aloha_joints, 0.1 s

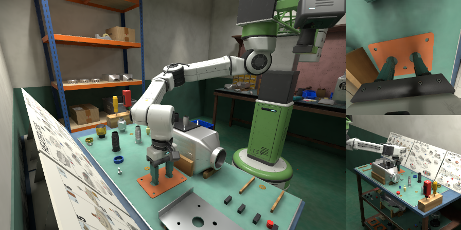R joints 49 81 -107 82 -97 73 -50, 834 -48 21, 0 0 -100, 100 -7 0, 49. Torso joints 377. Base. Camera 1142 332 407, -65 -70 -30, -74 68 2
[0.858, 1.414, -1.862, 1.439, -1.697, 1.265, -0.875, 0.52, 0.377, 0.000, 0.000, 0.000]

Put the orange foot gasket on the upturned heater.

[0.858, 1.413, -1.862, 1.438, -1.697, 1.265, -0.876, 0.09, 0.377, 0.000, 0.000, 0.000]
